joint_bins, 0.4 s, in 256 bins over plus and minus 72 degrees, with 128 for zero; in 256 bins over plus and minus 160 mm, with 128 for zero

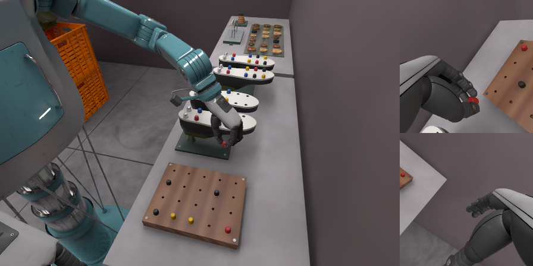R joints 29 34 -29 137 24 -107 46, 407 -196 240, 0 0 -100, 100 0 0, 96, tips 15 -12 123, 21 106 124, 4 106 125. L joints 45 44 -53 98 38 -61 34, 533 228 131, 0 0 -100, -98 22 0, 8, tips 15 -34 124, 24 -57 126, 7 -56 126. Torso joints 401. Base. Camera 627 -218 586, -26 68 -68, 94 34 -1

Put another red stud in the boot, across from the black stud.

128 128 128 128 128 128 128 255 128 128 128 128 128 128 128 128 128 123 148 138 131 139 132 128 0 128 128 128 128 128 128 128 128 128 128 128 128 128
